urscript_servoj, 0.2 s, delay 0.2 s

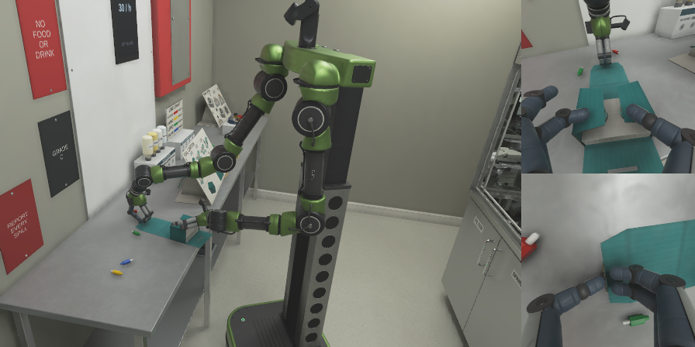R joints 0 25 61 -20 -64 -136, 629 -235 854, -16 12 -98, -77 61 20, 6, tips 0 -12 130, 12 11 131, -12 11 131. L joints -27 -13 97 64 -58 18, 448 -90 926, 70 -59 -41, -69 -70 -17, 66, tips 0 31 129, 12 -74 140, -12 -30 130. Torso joints 735. Base. Camera 578 1271 1780, -28 -87 -41, -96 28 7
servoj([-0.0071, 0.4299, 1.0622, -0.3480, -1.1175, -2.3718]) # right
rq_move(243) # right
set_thumb([0.000, -0.012, 0.130]) # right
set_index([0.012, 0.011, 0.131]) # right
set_middle([-0.012, 0.011, 0.131]) # right
servoj([-0.4646, -0.2226, 1.6908, 1.1158, -1.0184, 0.3076]) # left
rq_move(121) # left
set_thumb([0.000, 0.031, 0.129]) # left
set_index([0.012, -0.074, 0.140]) # left
set_middle([-0.012, -0.030, 0.130]) # left
set_torso([0.735])
set_base([0.000, 0.000, 0.0000])

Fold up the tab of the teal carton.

servoj([-0.0247, 0.3868, 1.1235, -0.3970, -1.0958, -2.3381]) # right
rq_move(244) # right
set_thumb([0.000, -0.012, 0.129]) # right
servoj([-0.4635, -0.2197, 1.6773, 1.1187, -1.0190, 0.3021]) # left
rq_move(122) # left
set_thumb([0.000, 0.032, 0.129]) # left
set_base([0.000, 0.000, -0.0006])
